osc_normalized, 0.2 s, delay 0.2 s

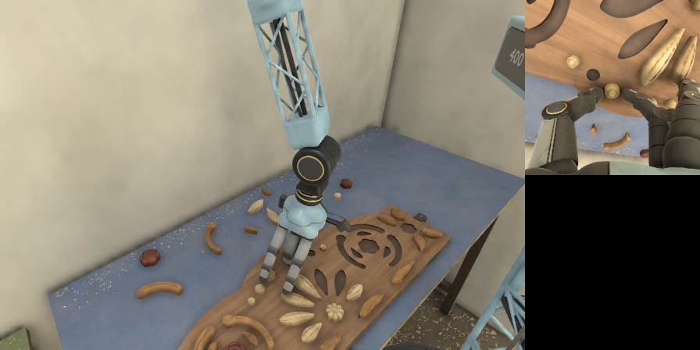R 459 -124 50, 13 1 -99, 30 95 5, 31, tips 0 -28 175, 30 112 167, 0 26 178, -30 112 167. Base. Camera 404 424 661, 19 -80 -56, -98 -21 -4

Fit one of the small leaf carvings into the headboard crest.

[0.200, -0.127, 0.063, 0.003, 0.038, 0.065, 0.59, 0.000, 0.008, 0.001, 0.000, 0.042, -0.036, 0.000, 0.000, 0.000, 0.000, 0.046, -0.036, 0.000, 0.000, 0.000]
